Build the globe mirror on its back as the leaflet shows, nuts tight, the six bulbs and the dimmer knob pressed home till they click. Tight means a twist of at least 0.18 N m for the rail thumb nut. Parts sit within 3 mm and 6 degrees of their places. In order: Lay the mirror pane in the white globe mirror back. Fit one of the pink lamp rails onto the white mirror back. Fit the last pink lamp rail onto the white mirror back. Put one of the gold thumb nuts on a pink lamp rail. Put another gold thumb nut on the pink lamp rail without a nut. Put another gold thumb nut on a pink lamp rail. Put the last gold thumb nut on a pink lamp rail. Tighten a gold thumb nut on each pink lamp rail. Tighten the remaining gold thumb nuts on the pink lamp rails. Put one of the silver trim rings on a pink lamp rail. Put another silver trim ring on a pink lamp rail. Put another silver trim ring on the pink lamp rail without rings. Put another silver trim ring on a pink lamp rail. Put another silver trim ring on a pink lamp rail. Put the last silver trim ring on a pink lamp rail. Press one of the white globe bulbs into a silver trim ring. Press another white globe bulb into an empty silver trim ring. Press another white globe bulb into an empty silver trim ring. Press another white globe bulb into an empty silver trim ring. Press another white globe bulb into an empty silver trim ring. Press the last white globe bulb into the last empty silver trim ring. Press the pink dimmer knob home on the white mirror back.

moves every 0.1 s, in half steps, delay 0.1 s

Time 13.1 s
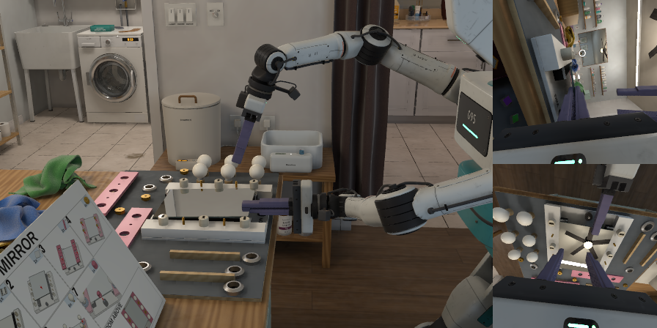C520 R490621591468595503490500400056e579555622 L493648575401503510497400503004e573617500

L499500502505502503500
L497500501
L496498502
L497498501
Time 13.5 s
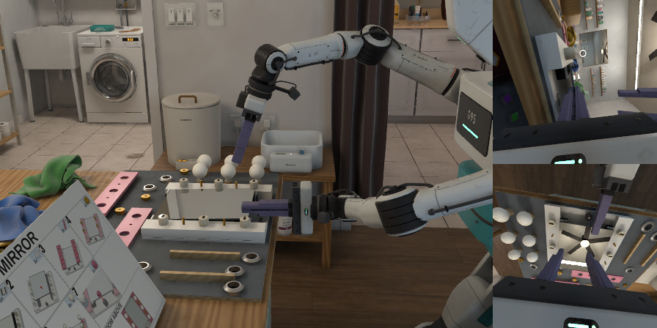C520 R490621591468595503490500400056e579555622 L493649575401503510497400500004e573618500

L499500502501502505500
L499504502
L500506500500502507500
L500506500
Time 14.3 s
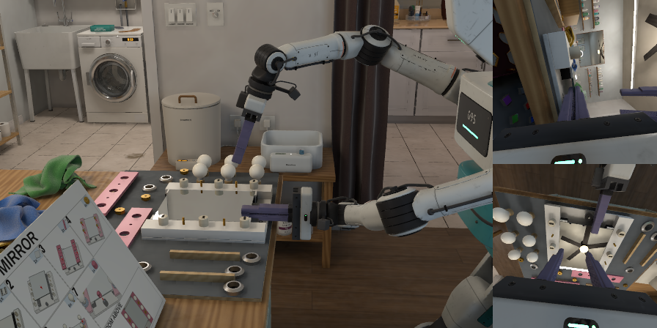C520 R490621591468595503490500400056e579555622 L493652575401499510501400500004e574619502

L500500500501502503500
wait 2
L500500500498502499510
L500500500498502499507
hold
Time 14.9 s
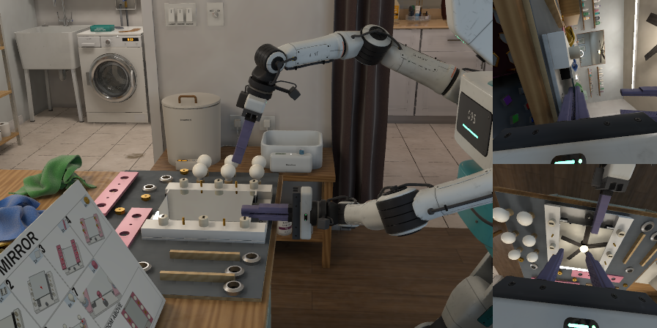C520 R490621591468595503490500400056e579555622 L493651575401500511500400500004e574619502

L499500502500500500500
hold
L500500500
hold
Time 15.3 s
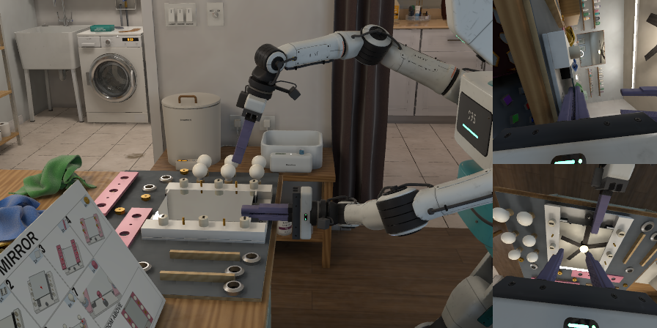C520 R490621591468595503490500400056e579555622 L492652575401500510500400500004e574619502

hold
L500502500
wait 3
L513502501502506497500
L528502500504512493500
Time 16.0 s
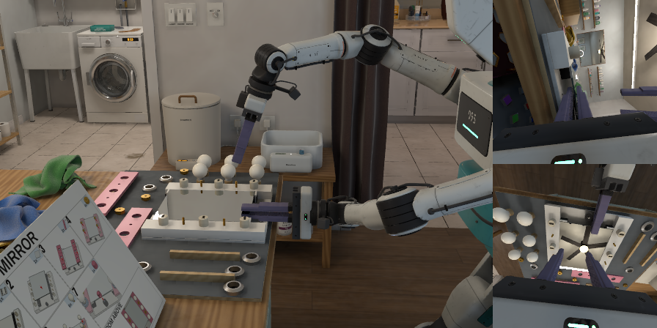C520 R490621591468595503490500400056e579555622 L493651575401500511500400500010e574619502

R500500500 L545502498506516490500
L557502498507518488500
L563498490510518487500
L565494480511518485500
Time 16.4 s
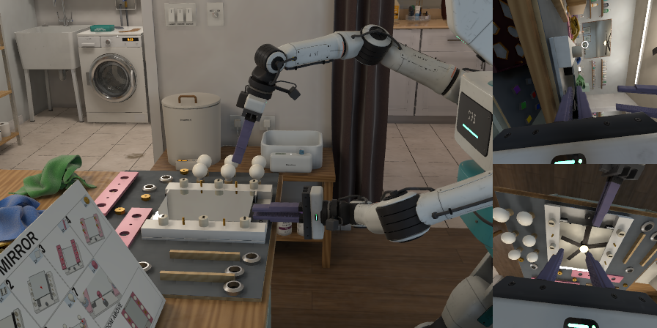C520 R490621591468595503490500400056e579555622 L502652575403507522492400497011e572617491

L561488459510512478500e494474423
L555482437511502469500e496464415
L547480419511492458500e502460413
L542480407508482449500e506456418
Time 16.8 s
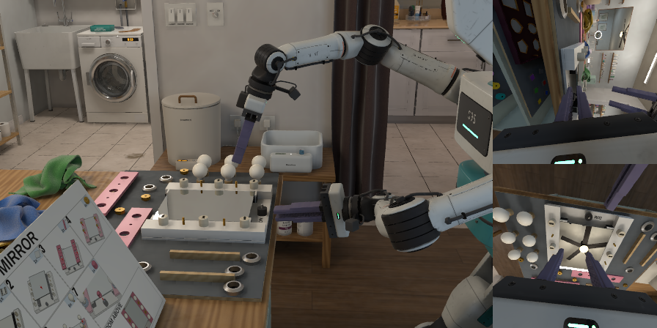C520 R490621591468595503490500400056e579555622 L515650566407521531475404490011e571612474

L542478402505476447500e509454429
L545478401500474447500e510452439
L546480400497472450500e511456449
L546480400496468451500e511456458
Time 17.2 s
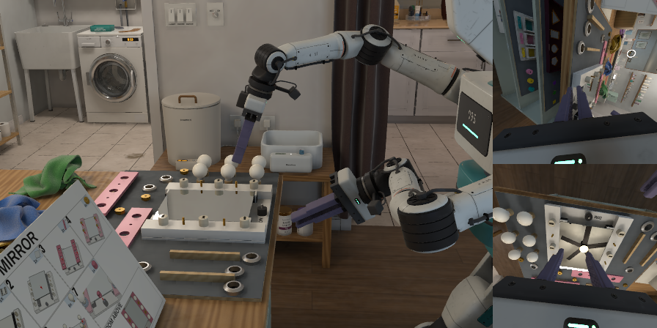C520 R490621591468595503490500400056e579555622 L525645545418554519443421479011e573602458

L547478398497462450500
L549476399498458448500
L553476399500454444500e514462467
Re499502502 L557474401504448440500e520436461
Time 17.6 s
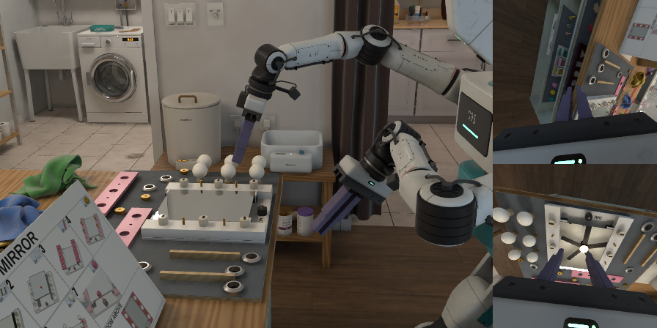C520 R490621591468595503490500400056e579555622 L536640523442581500425446462011e576594449

L559470405511440437500e532432452
L559468409517438438500e542446448
L552470417519448451500e550476441
L542472427516462468500e551496444
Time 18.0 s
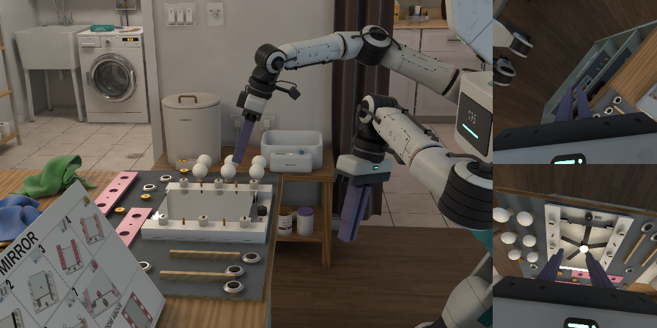C520 R490621591468595503490500400056e579555622 L549635503485599492432484429011e583582438

L528478447511476485500e544500456
L515488465504488498500
L506494485
hold
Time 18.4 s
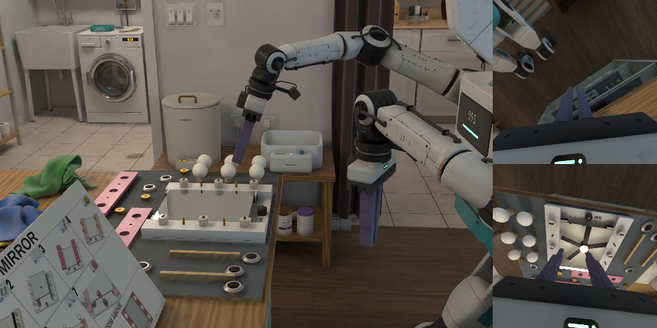C520 R490621591468595503490500400056e579555622 L556630490500600500446500416011e593581428

L500500500
hold
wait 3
L498502499
hold
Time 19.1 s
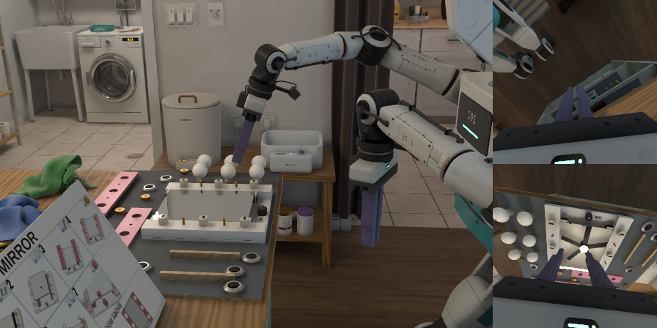C520 R490621591468595503490500400056e579555622 L556630490500600500446500416011e593581428

hold
hold
B502500498
B508500490
L499500502 B516500479
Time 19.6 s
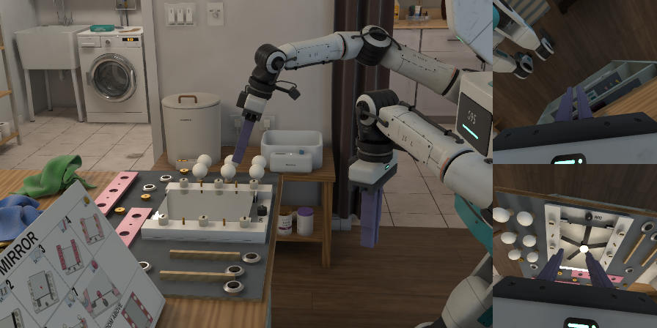C520 R490621591468595503490500400056e579555622 L556630490500600500446500416011e593581428

R498502503500502500500 B523499468
B530499459
L499500502 B537498450
R499502502 B543498441
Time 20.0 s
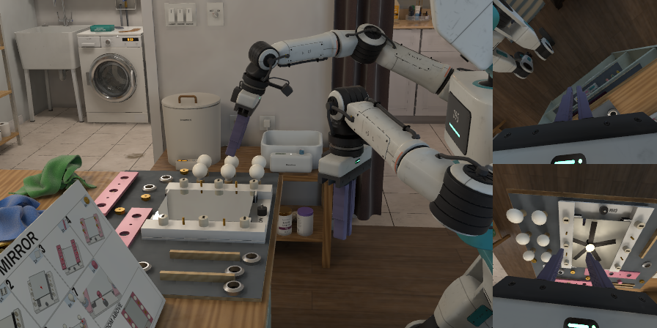C520 R486621607468595506480500402056e577555630 L541630501500600500439500421011e573581435

B548497434
L499500502 B552497429
L501500503 B554496426
R501502503 B556496424
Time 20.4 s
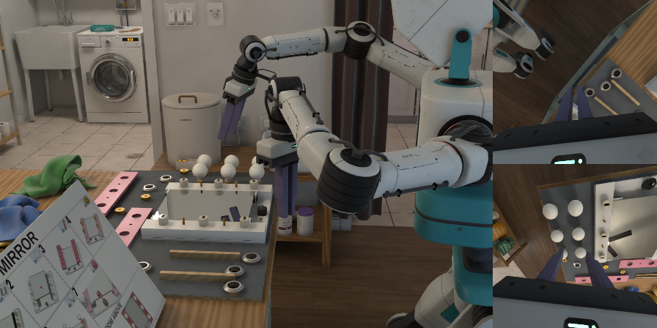C520 R481621643470595513461500408056e575555648 L514630527500600500424500435011e532581457

B556496423
B556496423
B554496425
R500498500 B551496429
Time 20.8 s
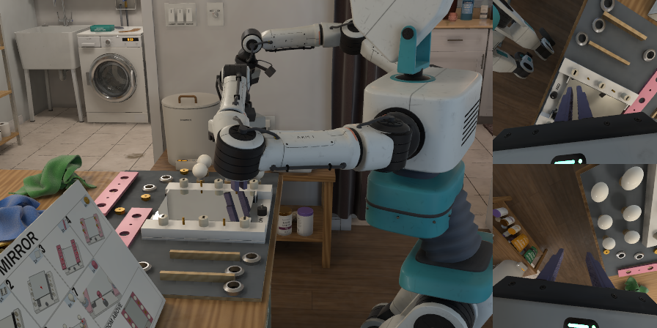C520 R484621686474595519441500419056e577555668 L489630566500600500411500454011e490581493

B547497435
B543498442
R499500497 B537498449
B530499458
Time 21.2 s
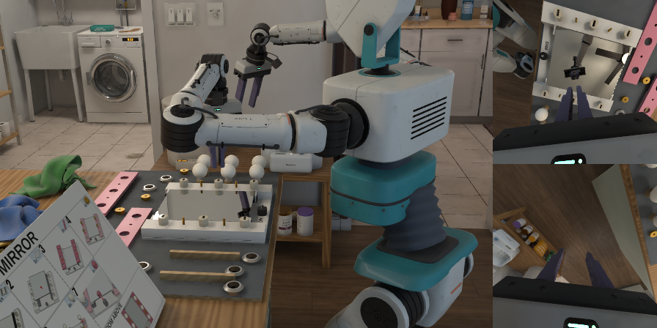C520 R495621722478595524426500433056e582555685 L476630603500600500404500473011e461581532

L501498498 B523499468
B516500478
R499498497 B508500489
R498498496 L499500497
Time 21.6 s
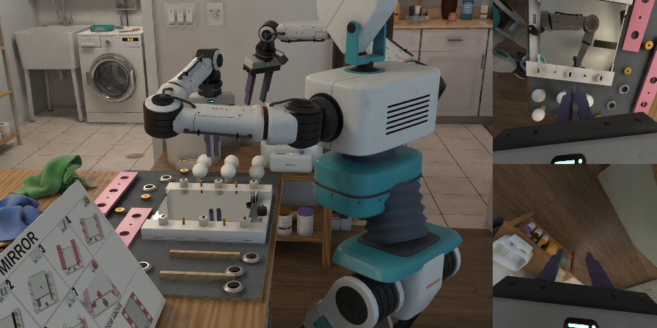C520 R503621739481595526419500441056e586555694 L472630623500600500401500484011e450581553

hold
hold
hold
hold
